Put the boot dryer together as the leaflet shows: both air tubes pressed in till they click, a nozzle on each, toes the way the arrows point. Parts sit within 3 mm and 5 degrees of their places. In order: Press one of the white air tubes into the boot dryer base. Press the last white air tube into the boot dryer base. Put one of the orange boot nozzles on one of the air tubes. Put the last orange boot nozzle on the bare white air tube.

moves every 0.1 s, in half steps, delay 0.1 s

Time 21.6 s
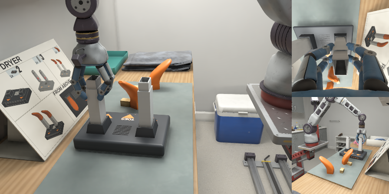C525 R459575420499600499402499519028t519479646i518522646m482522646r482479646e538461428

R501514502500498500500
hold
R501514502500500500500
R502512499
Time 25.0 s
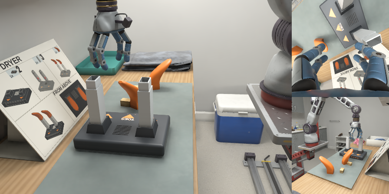C525 R472559445500600499443499418075t518454646i518545646m482545647r482455646e554450438

R536532573503400500500t500498500i500503500m500503500
R538532572502400499500t500498500r500498500
R538532572502398499500i500502500m500502500
R534532570502404499500t500498500i500502500m500502500r500498500
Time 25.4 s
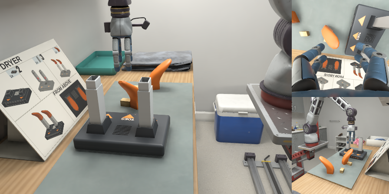C525 R480565460500600499510499400080t518452646i518548647m482548647r482452646e556449444

R533530563500412500500
R525530549500430500500
R518528534500452500500
R507522520502474499500
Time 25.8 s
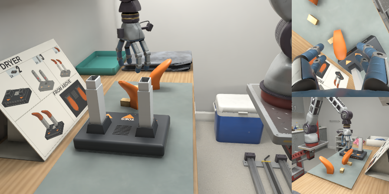C525 R486571473500600499565499424083t518450646i518549647m482549647r482451646e556450450

R505518509502488499500
R502514503
R501508502501498502500
hold
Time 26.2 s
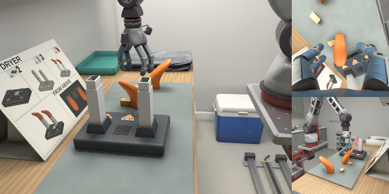C525 R487575475501600500574500433083t518450646i518550647m482550647r482451646e554451452

R500500500500500500500
R500500500
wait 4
R500500497
hold
hold
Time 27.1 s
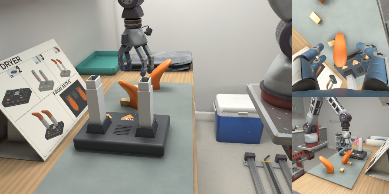C525 R487576475500600500575500433083t518450646i518550647m482550647r482451646e554451452

hold
R498526501t500502500i500499500m500499500r500501500
R497554502t500503500i500498500m500498500r500502500
R497578502t500506500i500495500m500495500r500505500
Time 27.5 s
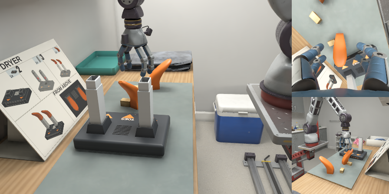C525 R487577475500600500575500433083t518451646i518549647m482549647r482451646e554452452

R498584501t500506500i500493500m500494500r500507500
R500586500t500508500i500495500m500495500r500505500
R502580499t500508500i500495500m500495500r500505500
R502566499t500504500i500495500m500495500r500505500
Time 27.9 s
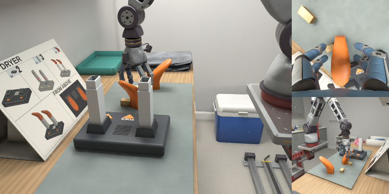C525 R487594475501600500574500433070t518458646i518544647m482544647r482457646e544459456

R500552500t500503500i500495500m500495500r500505500
R500528500500500503500i500495500m500495500r500505500
R500510500t500503500i500496500m500496500r500504500
Rt500511499i500485498m500485498r500515498
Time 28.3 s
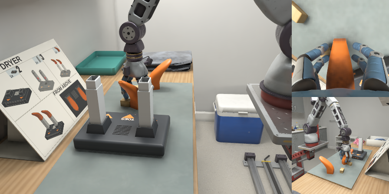C525 R487605475500600500574500433058t518463646i518538647m482538647r482463646e538465458

Rt500502500i500498500m500498500r500502500
Rt500503500i500497500m500497500r500503500
Rt500503501i500498501m500498501r500502501
hold
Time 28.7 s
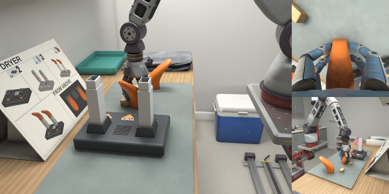C525 R487605475499600500574500433047t518468646i518532646m482532646r482468646e538465458

Rt500504500i500495500m500495500r500504500
Rt500505500i500495500m500495500r500505500
Rt500505500i500495500m500495500r500505500
Rt500502500i500499500m500495500r500505500
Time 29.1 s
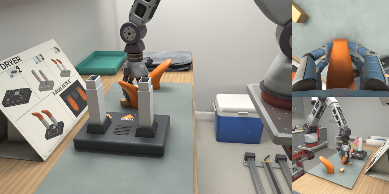C525 R487605475499600500574500433037t518474647i518527647m482527647r482473647e538465458

Rt500507498i500490497m500490497r500509497
Rt500515494i500477492m500478492r500521492
Rt500523491i500466486m500467486r500532486
Rt500522491i500467486m500468486
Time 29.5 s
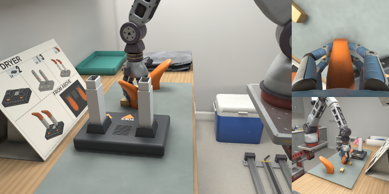C525 R487605475499600500574500433033t518476646i518525646m482525646r482475646e538465458

R500496500
R500474500
R500450500
R498438501
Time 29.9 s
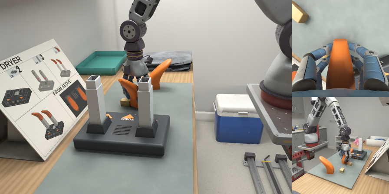C525 R487601475499600500574500433032t518477646i518525646m482524646r482476646e539464457

R500444500
R500464500
hold
hold
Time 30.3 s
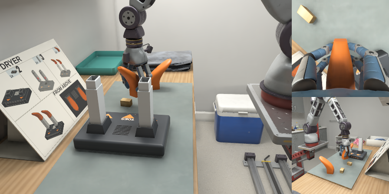C525 R487592475499600500574501433032t518477646i518525646m482524646r482476646e545458455

hold
R496478495499506498500
R493454488499518498500
R484436469500544500500
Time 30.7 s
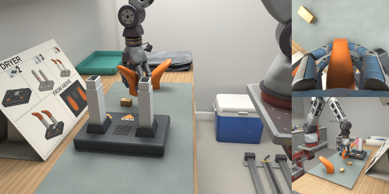C525 R486589475500600499573500431032t518477646i518525646m482524646r482476646e546458455

R476434453500568500500
R467432437500586500500
R465432431500596500500
R462434428500602500500
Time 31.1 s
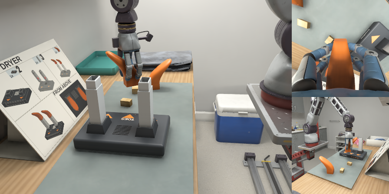C525 R481576464500600500531500405032t518477646i518525646m482524646r482476646e551453448

R462436428497602500500
R461438427497602500500
R461438427498604501500
R463438425500604500500
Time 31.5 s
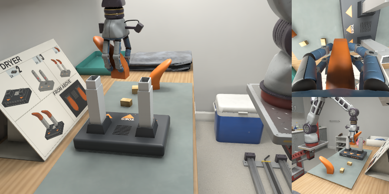C525 R473561448499600499452499412032t518477646i518525646m482524646r482476646e553450439

R464438427499604498500
R461440427497604500500
R461444427498604501500
R465452431498598501500
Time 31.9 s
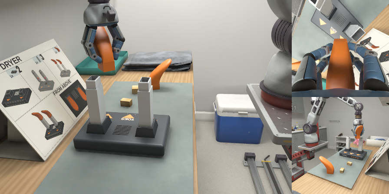C525 R466550434499600499409499458032t518477646i518525646m482524646r482476646e553450435

R469464440497586500500
R478484459497562500500
R488504474499536498500
R493514488500518500500
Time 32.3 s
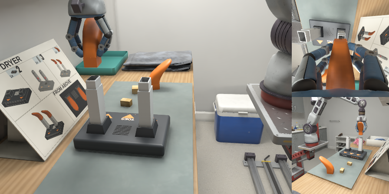C525 R460545423500600499401500512032t518477646i518525646m482524646r482476646e550452430

R495516494500510500500
R499512496
R499510498
R500504500
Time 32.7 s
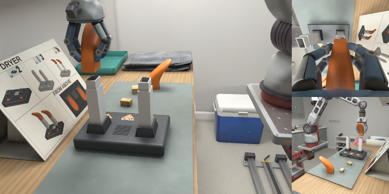C525 R460547422500600499401500516032t518477646i518525646m482524646r482476646e549453429

hold
hold
R500500500
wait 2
R500510500500502500500
R500522500
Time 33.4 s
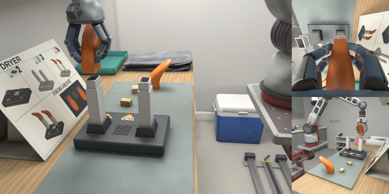C525 R460548422500600499401500516032t518477646i518525646m482524646r482476646e548453429

R500526500
R502522499
R502520499
R500520500
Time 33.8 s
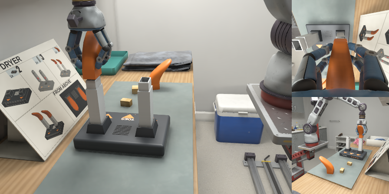C525 R460553422500600499401500517032t518477646i518525646m482524646r482476646e547454429

R500524500
R500528500
R500532500
R500528500
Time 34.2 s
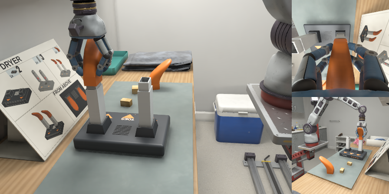C525 R460558422500600499401500517032t518477646i518525646m482524646r482476646e545455429

R500518500
hold
R500508500
hold
Rt500517494i500475491m500476491r500523492
Rt500506498i500491498m500492498r500508498
Rt500499500i500500501m500500501r500500501
Ri500501500m500501500r500499500
hold
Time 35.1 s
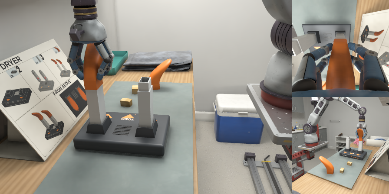C525 R460560422499600499401500517034t518475646i518526646m482525646r482474646e544456429

Rt500499500i500501500m500501500
Rt500497500i500503500m500503500r500497500
Rt500492500i500507500m500507500r500493500
Rt500490500i500510500m500510500r500490500
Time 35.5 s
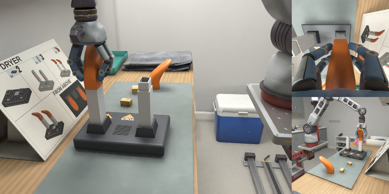C525 R460561422500600499401500517038t518474646i518527647m482526646r482474646e544456429

Rt500489500i500511500m500511500r500488500
Rm500508500
Ri500504500
hold
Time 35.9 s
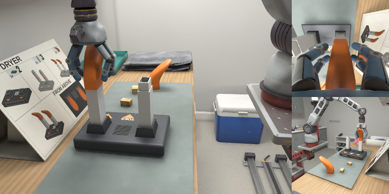C525 R460561422500600499401500517061t518462646i518538647m482538646r482462646e544456429

hold
R500496500t500498500i500502500m500502500r500499501
R500474500
R500446500
R500414500t500496500i500504500m500504500r500497500
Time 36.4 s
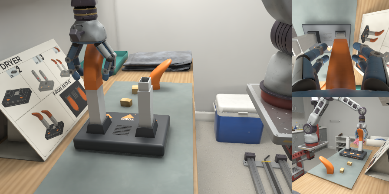C525 R460558422500600499401500517066t518459646i518541647m482540646r482459647e546455429

R500394503499502498500t500498500i500502500m500502500r500499500
R503380508t500496500i500504500m500505500r500495500
R506386518502506499500t500499500i500501500m500502500r500498500
R523416550502518499500t500496500i500504500m500505500r500495500
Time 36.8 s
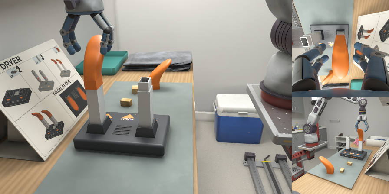C525 R460539423500600498402500518071t518456646i518543647m482543646r482457647e551451430

R536458583500532500500t500499500i500502500m500501500r500499500
R548498605500538500500t500496500i500505500m500504500r500496500
R549528606502538499500t500496500i500504500m500504500r500496500
R549546606500538497500
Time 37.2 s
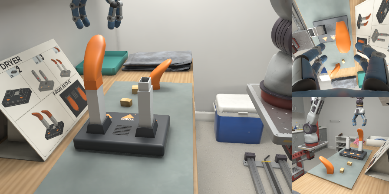C525 R466528437499600498407500536077t518454646i518547647m482546646r482454647e559447435

R547552603502538499500
R545556601502538499500
R547556600502538499500
R547556600500538500500
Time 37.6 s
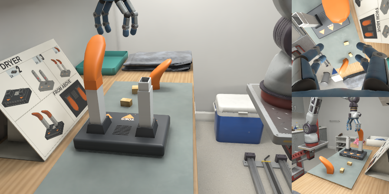C525 R476538458500600499419501559083t518450646i518549647m482550646r482450647e563445442

R547556600501538502500
R545556601503536500500
R547556600502536499500
R547556600502538499500
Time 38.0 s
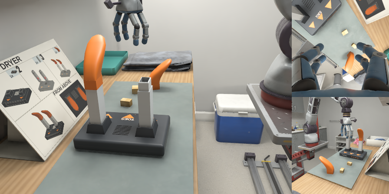C525 R486550479500600499438501579084t518450646i518549647m482550646r482450647e565445450

R547556600502538499500
R544554600503536500500
R545556597502534499500
R544554593502534499500
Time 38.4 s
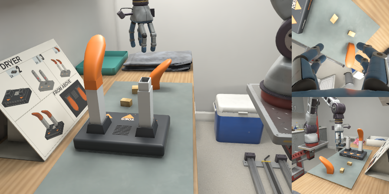C525 R495561500500600499461501592084t518450646i518549647m482550646r482450647e564448460

R539554583501532502500
R530546562501524502500
R521538540502514499500
R509526521502506499500
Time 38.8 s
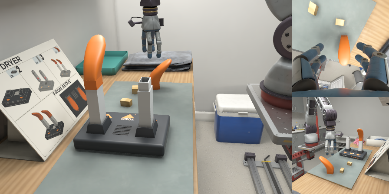C525 R503573517500600499483501599084t518450646i518549647m482550646r482450647e561453471

R505518509
R501512502501502502500
R500508500
hold
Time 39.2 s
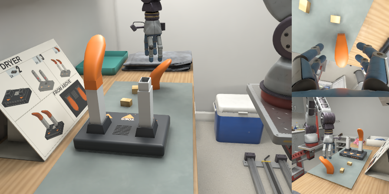C525 R504576519500600500485500599084t518450646i518549647m482550646r482450647e561454473

hold
R498526501t500502500i500499500m500499500r500501500
R497556502500502500500t500504500i500498500m500498500
R497588502t500506500i500495500m500494500r500504500
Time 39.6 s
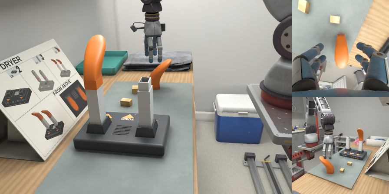C525 R504578519499600500485500599083t518450646i518549647m482550646r482450647e560455473

R498598501t500506500i500494500m500493500r500506500
R500602500t500508500r500509500
R500592500t500508500i500495500m500495500r500505500
R500574500t500504500i500495500m500495500r500505500
